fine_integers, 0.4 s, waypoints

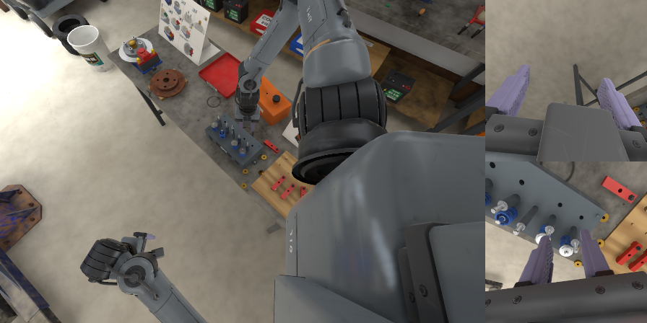R 189 -548 210, 1 3 -100, -100 -2 -1, 38. L 463 -8 302, 0 0 -100, 0 -100 0, 94. Base. Head -85 68. Camera 165 -57 1020, 3 -37 -93, -100 -9 0
18945,-54827,20977,-22255,21836,184,3794,46325,-777,30169,31410,2,-8,9400,0,0,0,-14838,11860

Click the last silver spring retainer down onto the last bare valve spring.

8239,-51204,17866,-27801,13264,23,3794,46306,-753,30165,31417,1,-1,9400,-3,-4,-2,-14834,11860
